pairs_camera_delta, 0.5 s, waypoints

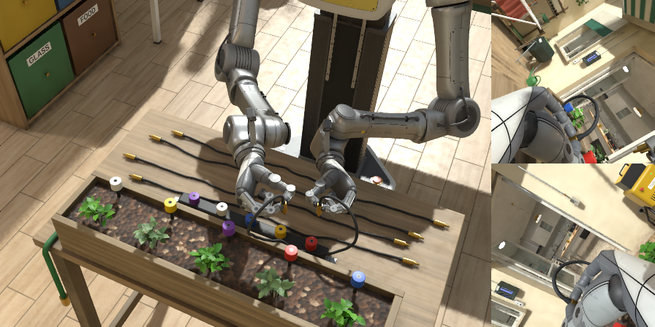R 75 79 1084, 75 42 -50, -64 64 -42, 0, tips 18 41 121, 19 62 122, 7 48 68, -11 47 60. L 154 93 1210, -64 49 -59, -76 -50 42, 0, tips 18 -41 122, 19 -62 122, 7 -48 68, -11 -46 60. Base. Camera 1097, 1 -69 -72

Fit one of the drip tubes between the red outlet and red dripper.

R: position x=+22 y=+27 z=-13 rotation rx=-1.3 ry=-5.4 rz=+5.2 thumb thumb_x=+4 thumb_y=+32 thumb_z=-18 index index_x=+7 index_y=-30 index_z=-21 middle middle_x=+0 middle_y=+0 middle_z=+0 ring ring_x=+0 ring_y=+0 ring_z=+0 | L: position x=-8 y=+13 z=-4 rotation rx=+4.2 ry=-4.0 rz=-8.8 thumb thumb_x=+5 thumb_y=-32 thumb_z=-20 index index_x=+8 index_y=+30 index_z=-23 middle middle_x=+0 middle_y=+0 middle_z=+0 ring ring_x=+0 ring_y=+1 ring_z=+0 | base forward=+0 left=+0 turn_left=+0.0
